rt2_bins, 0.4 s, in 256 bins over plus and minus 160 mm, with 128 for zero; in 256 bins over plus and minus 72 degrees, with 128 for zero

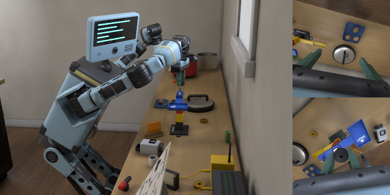R 543 -31 291, 0 -1 -100, -34 -94 1, 37. L 403 318 309, 21 -1 -98, -1 100 -1, 110. Base. Camera 650 -1683 792, -16 93 -33, 99 16 -3

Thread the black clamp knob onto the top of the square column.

0 122 149 108 129 128 131 178 128 128 128 128 128 128 0 128 128 128
